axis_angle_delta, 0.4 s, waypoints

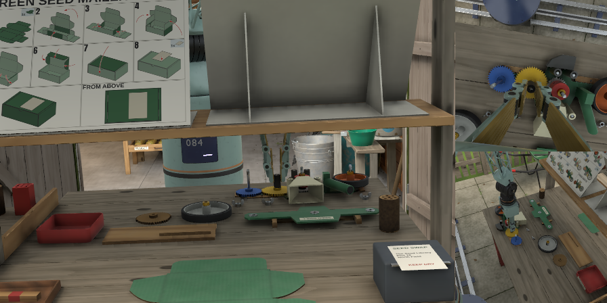R 570 245 911, 0 0 -100, -1 100 0, 18. Camera 2398 171 1363, -98 -3 -21, -2 100 -5

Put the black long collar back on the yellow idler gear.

position: 0.0 0.0 -0.1; gripper: 3.4
